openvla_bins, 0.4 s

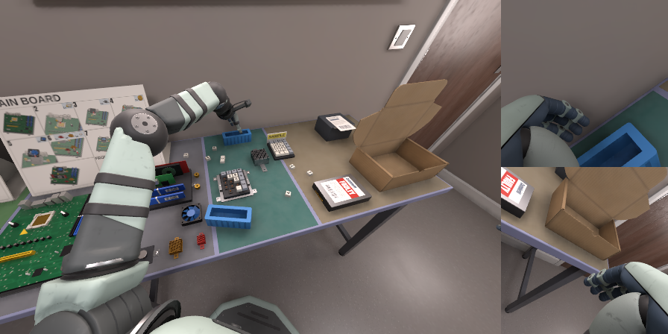R 496 154 298, 0 71 71, 28 -68 68, 81, tips 13 -10 103, 18 89 104, 3 90 105, -11 90 102. L -52 -175 722, 36 59 72, 26 68 -69, 62, tips 13 -2 105, 18 -76 105, 3 -76 105, -10 -77 102. Base. Head 16 45. Camera 1261, 0 -70 -71

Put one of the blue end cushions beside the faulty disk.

128 128 128 128 128 128 255 128 128 128 128 128 128 128 128 128 128 128 128 126 150 147 128 128 128 196 128 128 128 128 128 128 128 128 128 128 128 128 128 128 128 128 128
